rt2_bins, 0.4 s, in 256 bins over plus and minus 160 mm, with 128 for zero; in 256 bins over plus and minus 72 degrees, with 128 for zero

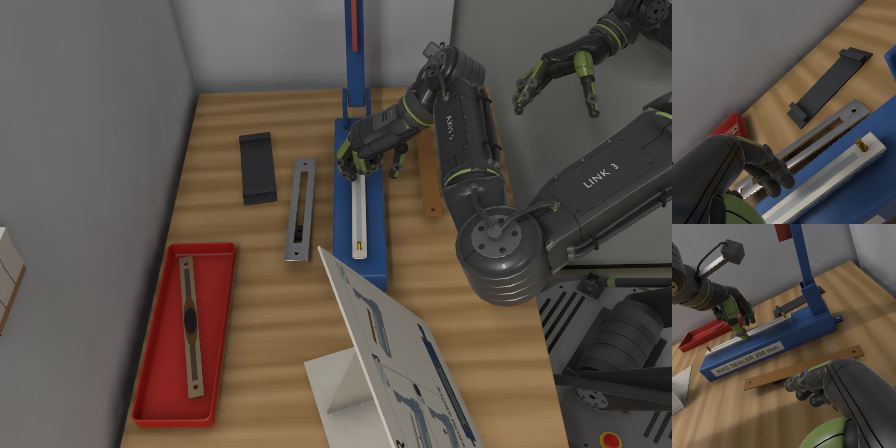R 275 78 133, -34 81 -47, 94 34 -10, 96, tips 15 -12 123, 21 106 124, 4 106 125, -13 107 122, -28 104 102. L 453 346 96, 0 7 -100, -80 -60 -4, 50, tips 15 -14 125, 24 -78 125, 7 -79 126, -10 -42 59, -22 -41 53. Base. Camera 25 915 839, 42 -47 -78, -78 -63 -5

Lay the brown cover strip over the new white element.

0 128 128 128 128 128 128 0 128 128 128 128 128 128 128 128 128 128 128 128 128 128 128 114 62 110 130 132 130 116 128 128 128 128 128 128 128 129 128 128 128 130 129 130 131 128 128 128
